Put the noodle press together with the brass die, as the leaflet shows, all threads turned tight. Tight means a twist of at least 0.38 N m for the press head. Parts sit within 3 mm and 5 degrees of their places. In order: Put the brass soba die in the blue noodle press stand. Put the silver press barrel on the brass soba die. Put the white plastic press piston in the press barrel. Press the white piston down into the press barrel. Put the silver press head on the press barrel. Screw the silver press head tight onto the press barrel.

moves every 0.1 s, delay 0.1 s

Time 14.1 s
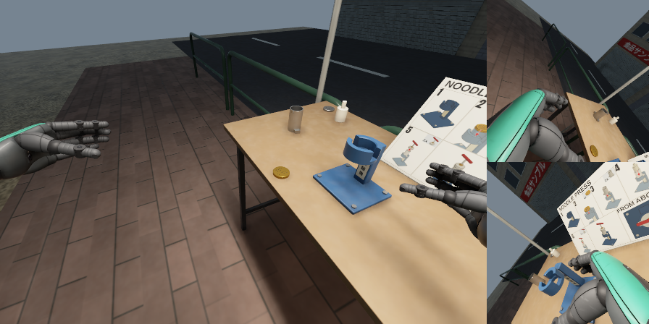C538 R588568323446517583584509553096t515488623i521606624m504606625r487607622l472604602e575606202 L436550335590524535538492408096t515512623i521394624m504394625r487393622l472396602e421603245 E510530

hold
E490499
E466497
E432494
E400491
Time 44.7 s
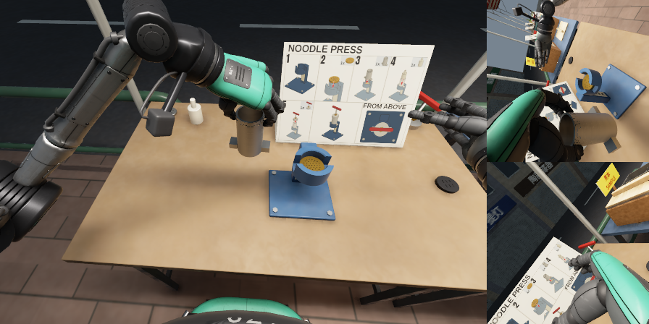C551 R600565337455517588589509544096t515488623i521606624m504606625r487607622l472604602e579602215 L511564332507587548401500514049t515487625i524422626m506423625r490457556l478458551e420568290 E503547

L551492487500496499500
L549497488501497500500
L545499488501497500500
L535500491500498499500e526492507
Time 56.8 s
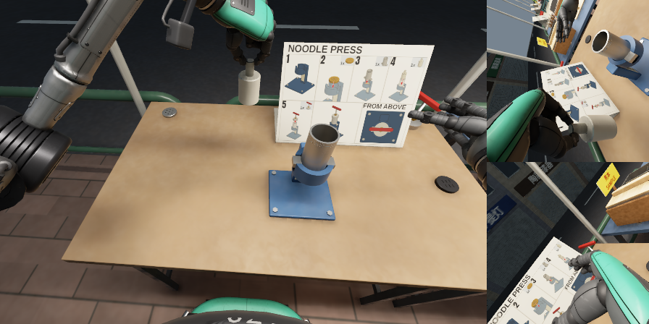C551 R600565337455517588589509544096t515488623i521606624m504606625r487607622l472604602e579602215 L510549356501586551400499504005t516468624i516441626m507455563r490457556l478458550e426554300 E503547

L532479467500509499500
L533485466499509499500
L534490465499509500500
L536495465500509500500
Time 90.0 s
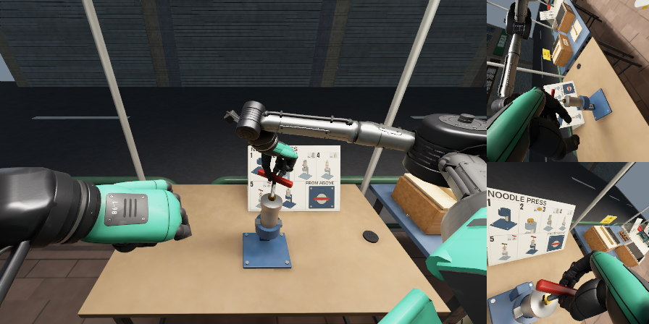C532 R526586375498600501583501555011t514533624i523557625m507562625r490542556l478542551e584538323 L475566304488586549403500475011t515472624i515435625m506457574r490460566l479461560e396565236 E470531

R500497499499484499500i500501500m500501500
R502495498500479500500t500499500i500501500m500502500
R501490498500479500500t499499500i500502500m500503500
R500484499500480500500t499498500i500502500m500503500
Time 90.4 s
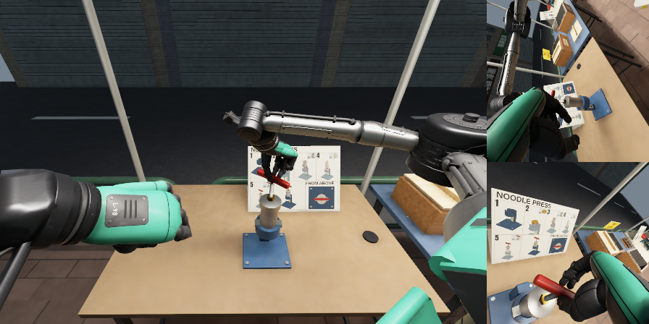C532 R526585375499600501572500570016t515530624i524559625m506563626r490541556l478542551e585538323 L475567304488586549403500475011t515472624i515435625m506457574r490460566l479461560e396565236 E470531

R499484500500472500500t500495500i500508500m500505500r500500503l500500502
R499492500499458500500t501496500r500499504l501498505
R500499499499447500500m500502500r500499507l500499503
R501501499499443500500l501498505
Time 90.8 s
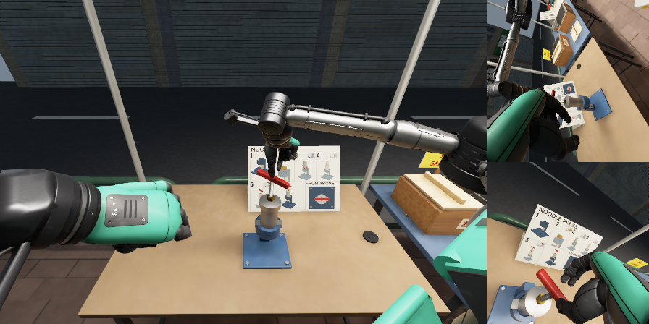C532 R526580375500600500529500596026t515526624i524566625m506568626r491540560l478540554e595537317 L475567304488586549403501475011t515472624i515435625m506457574r490460566l479461560e397565236 E470531

R501501499500444501500i500501500r500499503l500499504
R500501499500447501500r500500502
R500500500500448501500r500500502l500500502
R500500501499449501500
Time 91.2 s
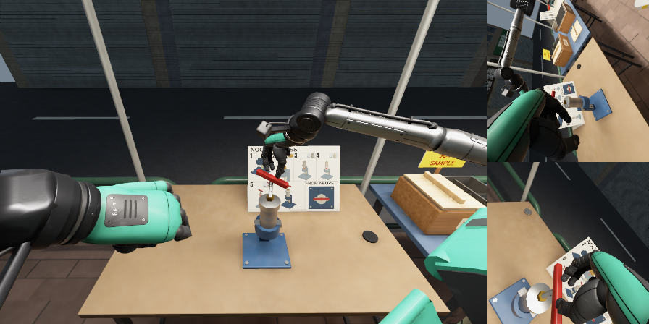C532 R526581375501600500451500587027t515526624i524568625m506568626r491540564l478539559e606538306 L475567304488586549403500475011t515472624i515435625m506457574r490460566l479461560e396565237 E470531

R500500501499450501500
R500500500499450501500
R500500500499449501500e483498519 Le500500501
R500500500499447501500
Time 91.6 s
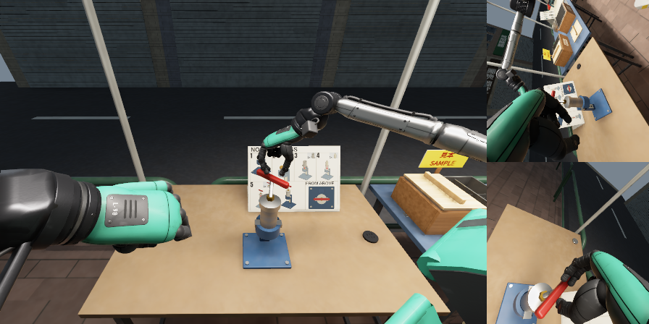C532 R526581375501600501405500532027t515526624i524568625m506568626r491540565l479539559e606538307 L475567304488586549403500475011t515472624i515435625m506457574r490460566l479461560e396565236 E470531

R499498501499445501500
R499499500499443500500
R499499500499444500500e454497532
R499500499498462500500
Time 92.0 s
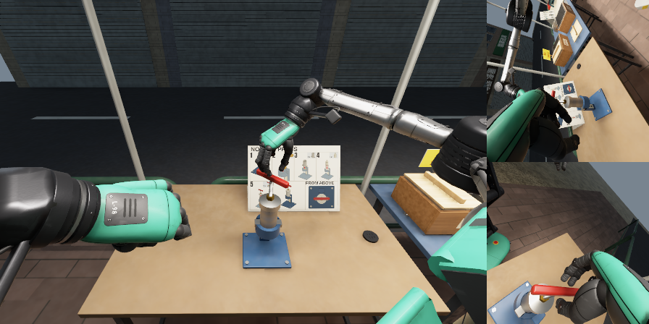C532 R526580375499600502412500453027t515526624i524568625m506568626r491540565l479539559e593537318 L475566304488586549403500475011t515472624i515435625m506457574r490460566l479461560e396564236 E470531

R499499499499484499500
hold
hold
hold
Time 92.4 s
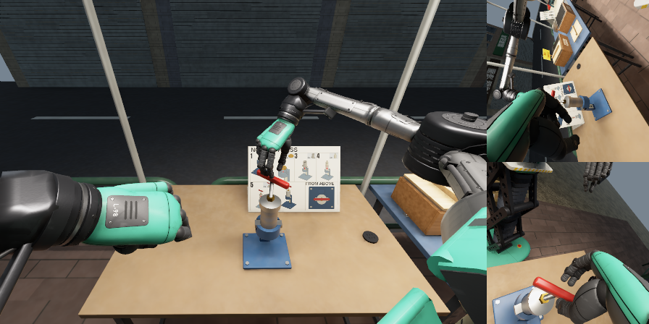C532 R526581375499600501425500433027t515526624i524568625m506568626r491540565l479539559e584537324 L475567304488586549403500475011t515472624i515435625m506457574r490460566l479461560e396565236 E470531

hold
hold
R498501501
hold
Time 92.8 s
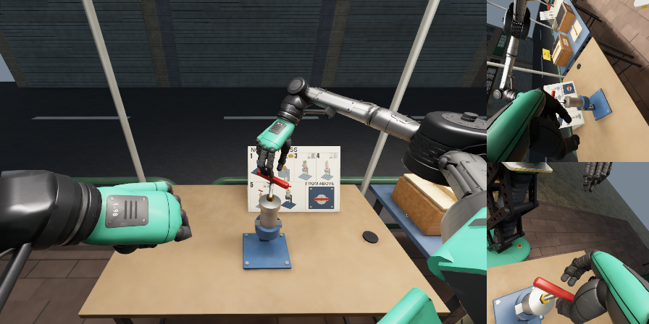C532 R526581375499600501425500434027t515526624i524568625m506568626r491540565l479539559e584537324 L475567304488586549403500475011t515472624i515435625m506457574r490460566l479461560e396565236 E470531

hold
hold
R499507499500495501500t500504500i500495500m500495500
R497513498500491501500m500494500
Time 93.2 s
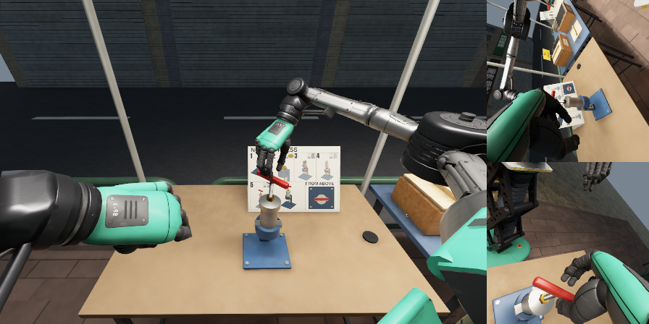C532 R526581375499600501426500433027t515526624i524568625m506568626r491540565l479539559e583537324 L475567304488586549403500475011t515472624i515435625m506457574r490460566l479461560e396565236 E470531

R497513499500493500500i500495500m500494500
R499509501500499500500t500503501i500495500m500494500
R500504501500508500500t500503501i500495500m500494500
R501501500500519500500t500504500i500494500m500494500
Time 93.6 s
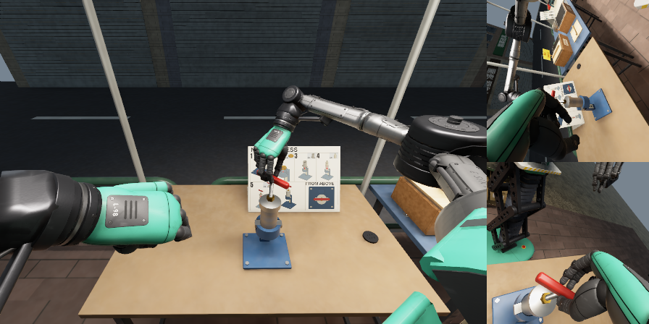C532 R525586375499600501430500429015t515530625i524561626m506560626r491540565l479539559e582539325 L475567304488586549403500475011t515472624i515435625m506457574r490460566l479461560e396565236 E470531

R501501499500536500500t500501500i500494500m500499499
R501501499500550500500i500494499
R502501499500556501500i500494499
R501501500501556501500t504516496i499496498m499489496l500500499
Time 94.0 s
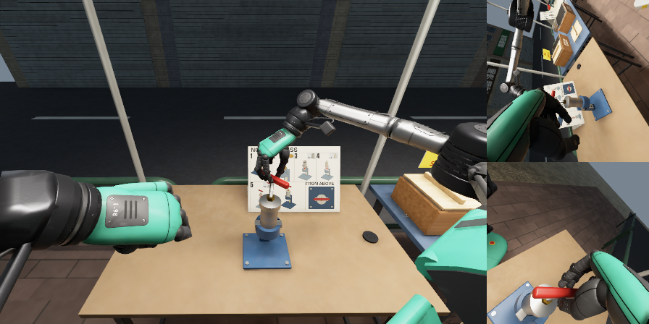C532 R525586375500600500403500478015t512529625i524554626m507562627r491540565l479539559e593540318 L475567304488586549403500475011t515472624i515435625m506457574r490460566l479461560e396565236 E470531

R500501500501553501500t506528490i498492496m498483493r500501498l501500497
R499501500500550501500t507536485i497488495m498480491r500500497
R500500500500549501500i497487494l501501497
R500500500501548501500r499500497l501500498
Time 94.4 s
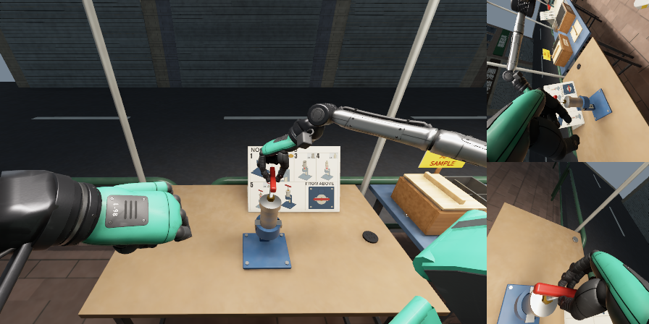C532 R525586375499600500414499551011t513532625i524554625m506561626r491540563l479539557e606539307 L475567304488586549403500475011t515472624i515435625m506457574r490460566l479461560e396565236 E470531

R500500500501548500500t506533486i496486494r499500497l500500498
R500500500500550500500r500500497l500500498
R500499500500552500500
R500499500501555500500r500501497l500501498e477497524 Le500500501
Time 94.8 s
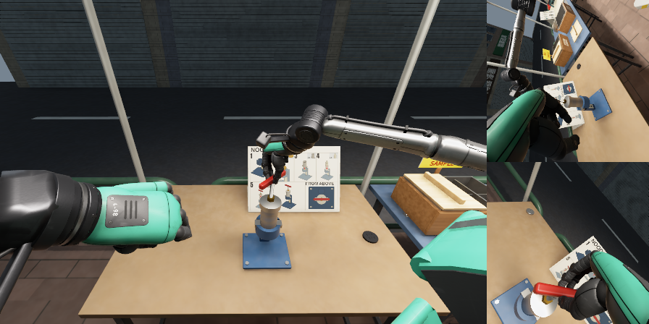C532 R525587375498600500468500595011t513532625i524554625m506561626r490540560l479540554e607539306 L475567304488586549403500475011t515472624i515435625m506457574r490460566l479461560e396565236 E470531

R500499500501557500500
R500499501500558499500
R500498500500558499500r500501499l500501498e455496533
R500498500500557499500 Le501503501
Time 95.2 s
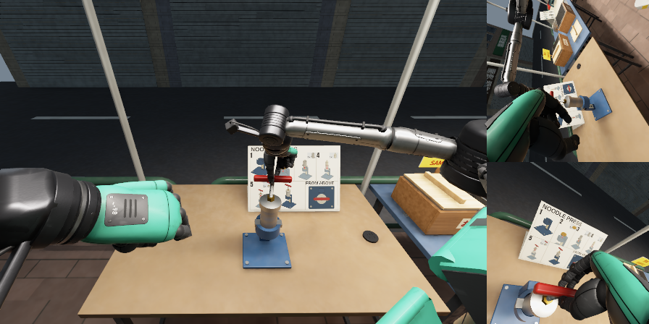C532 R525587375497600500547501588011t513532625i524554625m506561626r490541558l479541552e595538317 L475566304488586549403500475011t515472624i515435625m506457574r490460566l479461560e396564236 E470531

R500498499500552499500t505526490i497489495m500485493l500500499e458495522 Le501503501
R499498499500523499500t502509498i499496499m500495498l500500501
R499497499500493499500t500499500i500501500m499500500r500499501
R501495498500480499500i500501500m499501500l500500501
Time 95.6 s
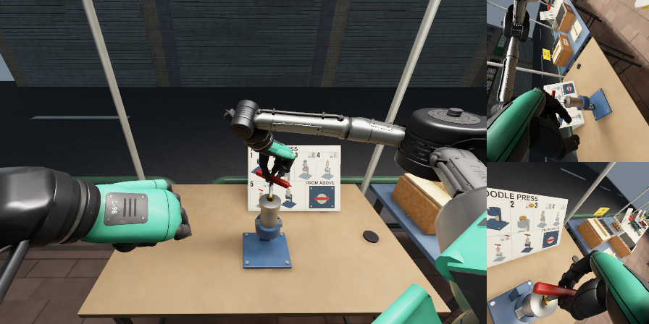C532 R525586375498600501584501555012t513531625i524555626m506561627r490541557l478541552e581536325 L475566304488586549403500475011t515472624i515435625m506457574r490460566l479461560e397565236 E470531

R501492498500479500500t499499500i500501500m500502500
R500486499500480500500t500498500i500501500m500503500
R500483500500477500500t500495500i500506499m500506500r500500501l501500501
R499488499499465500500t501495499i500511499m500506499r500500502l501499504
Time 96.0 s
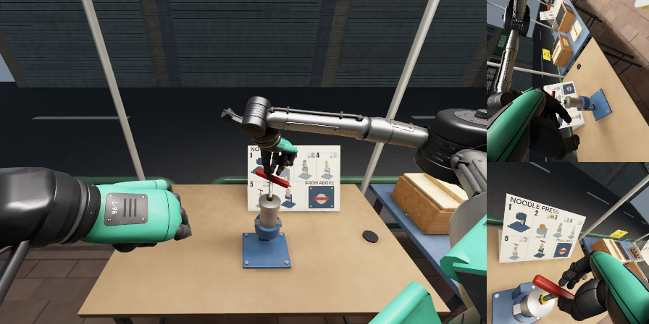C532 R525582375499600501563500578017t513529625i524558626m506564627r490540558l478541552e587536322 L475566304488586549403500475011t515472624i515435625m506457574r490460566l479461560e396565237 E470531

R500496499499452500500i500509500r500501504l500500503
R501500499500445500500t502499500i500505500m500501499r500500504l500500503
R501501499500444500500t501501500r500500504l500500503
R501501499500446501500r499500503l500500502
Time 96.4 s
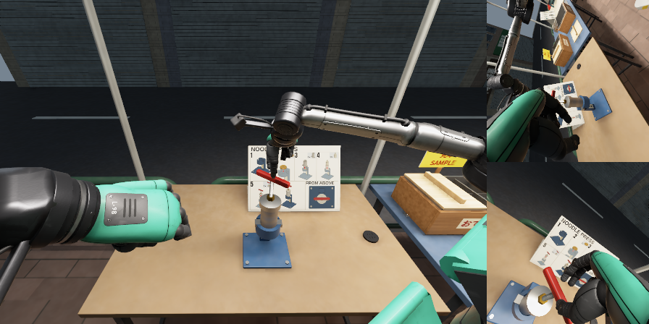C532 R525580375500600500498500600028t514525624i524568625m506568625r490541562l478541556e600537313 L475566304488586549403500475011t515472624i515435625m506457574r490460566l479461560e396565237 E470531

R500501500500447501500
R499500501500449501500r500500502l500499501
R500500501500450501500
R500500500499450501500
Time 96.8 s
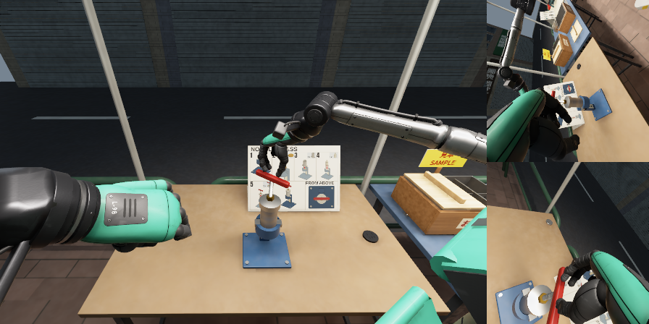C532 R525580375500600501429500570027t515526624i524568625m506568625r490540565l478540558e608538305 L475566304488586549403500475011t515472624i515435625m506457574r490460566l479461560e396565237 E470531

R500500500499450501500m501500500l501500501e486496515 Le500500500
R500500500499448501500l501500501
R500499501500446501500
R500500500499444500500
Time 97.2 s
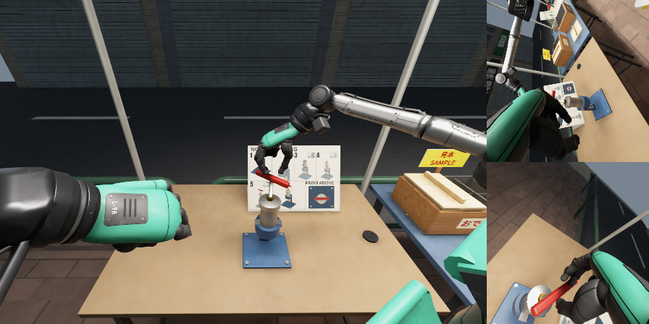C532 R525580375499600501400499503027t515526624i524568625m507568625r490540566l479540559e602537311 L475566304488586549403500475011t515472624i515435625m506457574r490460566l479461560e396565237 E470531

R499499500499443499500
R499502500499448500500t500504500i500496500m500495500
R499511499499462500500i500495500e465500519 Le500500500
R499516498499478499500t500504500i500495500m500495500
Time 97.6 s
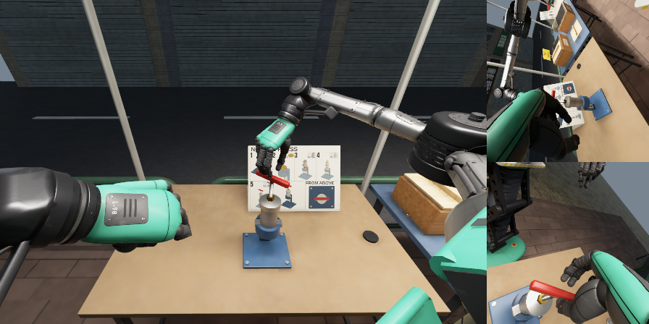C532 R525581375497600501426499433023t515528624i524566625m507566625r490540566l479540559e586537323 L475566304488586549403500475011t515472624i515435625m506457574r490460566l479461560e397565236 E470531

R500513499499490498500t500504500i500495500m500495500
R501508500499502499500t500504500i500495500m500495500
R501504500500515500500t500504500i500495500m500495500
R501501499500529500500t500499500i500495500m500499500
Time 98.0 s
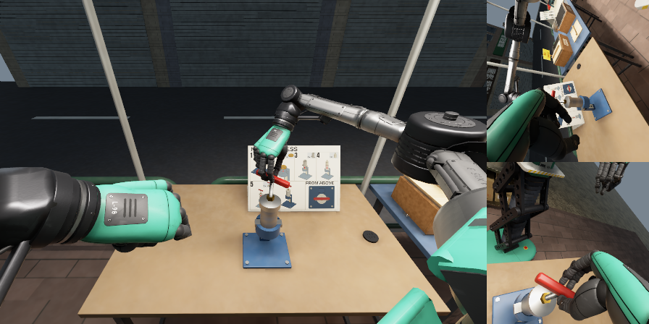C532 R525586375498600500432499427014t515531624i524560626m507560626r490540566l479540559e580538325 L475566304488586549403500475011t515472624i515435625m506457574r490460566l479461560e396565237 E470531

R501501499500544500500t501509497i499496498m499494497r500500499
R501501500500553500500t504521492i498493496m499488494r500500497l500500498
R501501500500557501500t506532486i497488494m498483491
R500501500500556501500t507530487r500500497l501500497
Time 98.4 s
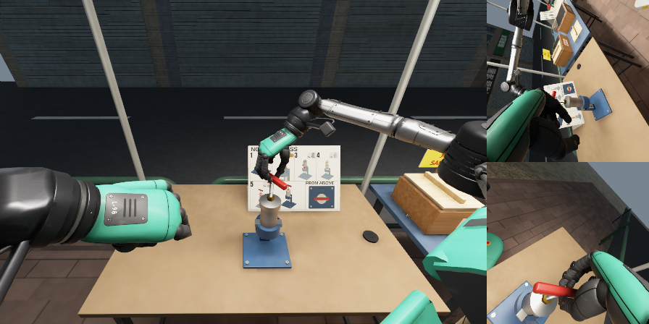C532 R525586375500600500401500483012t513532624i523556624m507561626r490540564l479540558e595539317 L475566304488586549403500475011t515472624i515435625m506457574r490460566l479461560e396565237 E470531

R500500499500553501500t506529488r500500497
R500500499501550501500m499483492l501500498
R500500500501548501500r500500497l500500498
R500500500500548500500
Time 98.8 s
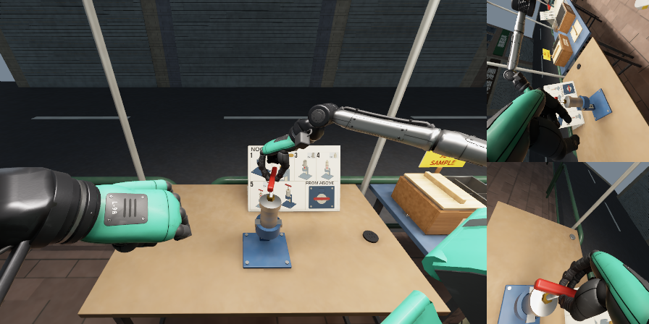C532 R525586375499600501417499555011t513533624i523557624m505561625r490540561l479540556e607539306 L475566304488586549403500475011t515472624i515435625m506457574r490460566l479461560e396565237 E470531

R500500500500549500500r500500497l500500498
R499500500501551500500
R499499500501553500500r500501498l500501498e483495519 Le500500500
R500499500501556500500
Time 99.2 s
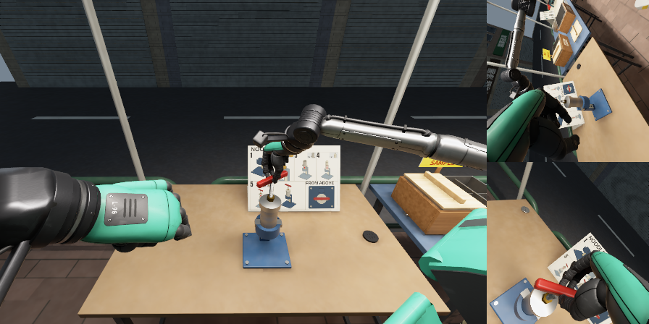C532 R525586375499600500473500596011t513533624i523557624m505561625r491540558l479540553e606539306 L475566304488586549403500475011t515472624i515435625m506457574r490460566l479461560e396565237 E470531

R500499501501557500500
R500499501500558500500r499501499l500501499
R500498500500558499500e454496531
R500498500500558499500
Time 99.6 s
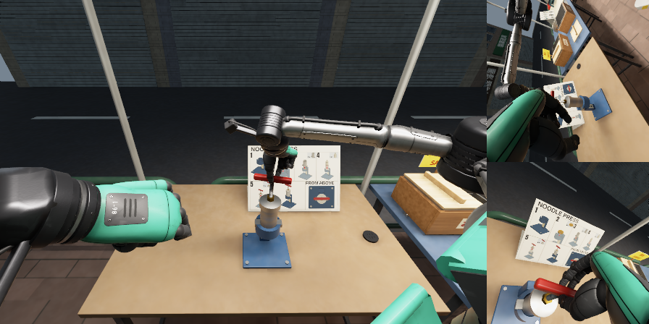C532 R525587375497600500553501585011t514533624i523557624m505561625r490541557l478541552e594537318 L475566304488586549403500475011t515472624i515435625m506457574r490460566l479461560e396565237 E470531

R499497499500545499500t503518494i499492497m501489495
R499497499500513499500t500503499i500499499m500498499
R500497499500487499500t500499500i500501500m500501500
R501494498500479500500t500499500i500501500m499502500
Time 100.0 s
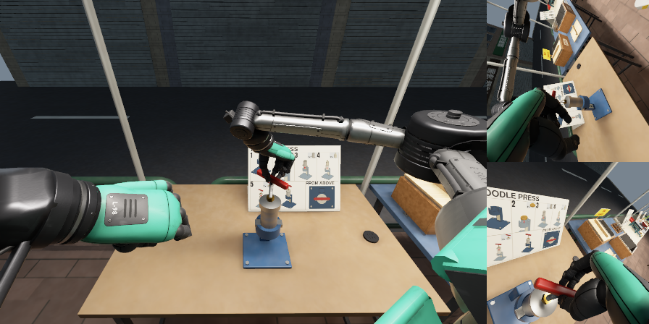C532 R525587375499600500583501556013t514532624i524558624m505561626r490542557l478542552e581537325 L475566304488586549403500475011t515472624i515435625m506457574r490460566l479461560e397565236 E470531

R501490498500479500500t500498500i500501500m499502500
R500485499500480500500t500498500i500501500m499503500e517493490
R499484500500475500500t500495500i499506500m500505500r500500502l500499501
R499491500500461500500t501496500i500507500m501504500r500499504l501497503
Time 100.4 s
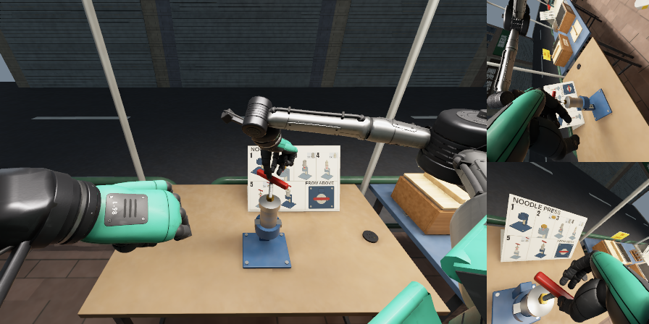C532 R525582375498600501561500579018t514530624i524560625m504564626r490542557l478541552e588536322 L475566304488586549403500475011t515472624i515435625m506457574r490460566l479461560e396565237 E470531

R500498500500449500500l501498505
R502501499500444500500m501501500r500499506l500500504
R502501498500444500500i500501501l500500503
R501500499500446501500r500500504
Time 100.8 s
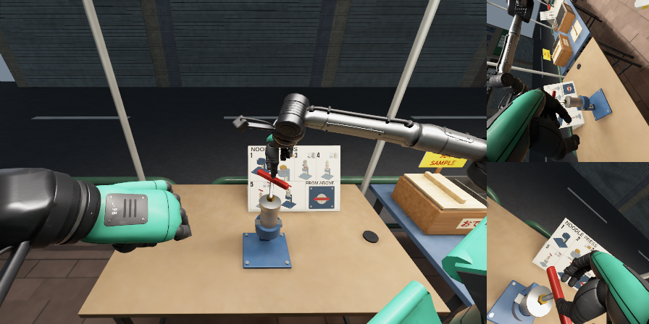C532 R525581375499600500492500600026t515526624i524567625m506568626r490540563l478540556e601537312 L475566304488586549403500475011t515472624i515435625m506457574r490460566l479461560e396565237 E470531

R499500500500448501500r500500502l501499502
R499500501500450501500r500500502
R500501501500450501500l500500502
R500500501499450501500
